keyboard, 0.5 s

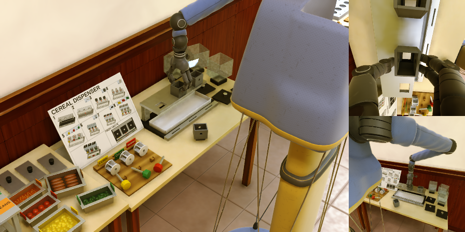R 36 1335 2044, -1 100 -1, 76 0 -65, 53, tips 0 -38 176, 15 37 178, -15 37 178. Base. Camera 1522, 1 60 80, 100 -1 0

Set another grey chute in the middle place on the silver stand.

> r16 z11 thumb 0 -22 4 index 0 19 3 middle 0 19 3
